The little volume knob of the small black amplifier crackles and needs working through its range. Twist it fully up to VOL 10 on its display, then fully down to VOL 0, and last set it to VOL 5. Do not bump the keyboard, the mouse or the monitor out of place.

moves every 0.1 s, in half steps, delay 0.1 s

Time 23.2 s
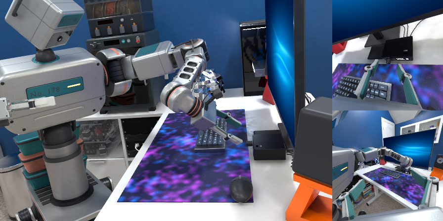C516 R405553492587507549550483415144e311624466 L547603513573564524483551415067e525540575

L471452495476502498540
L483470497487502499539
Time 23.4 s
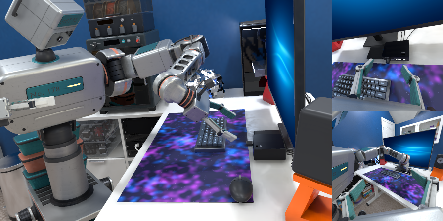C516 R405553492587507549550483415144e311624466 L544597513574565516482542411105e526537579

L491484499
hold
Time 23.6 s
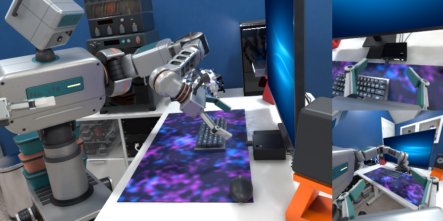C516 R405553492587507549550483415144e311624466 L542594512574566512482537409136e526535581

hold
hold
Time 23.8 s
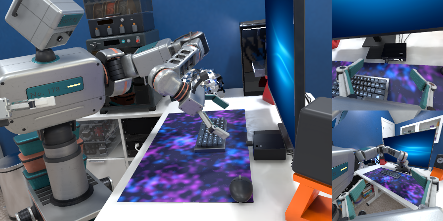C516 R405553492587507549550483415144e311624466 L542593512574566511481536409144e526535581

hold
hold
